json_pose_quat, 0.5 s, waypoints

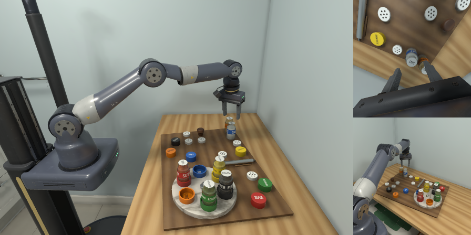R 705 257 147, 7 8 -99, -79 61 -1, 59. Base. Camera 550 -625 556, -11 90 -43, 99 9 -6
{"arm": {"position": [0.705, 0.257, 0.147], "rotation": [0.050, -0.442, 0.895, 0.021], "gripper": 0.059}, "base": [0.000, 0.000, 0.000]}

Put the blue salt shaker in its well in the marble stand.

{"arm": {"position": [0.708, 0.262, 0.136], "rotation": [0.053, -0.443, 0.895, 0.022]}, "base": [0.000, 0.001, 0.000]}
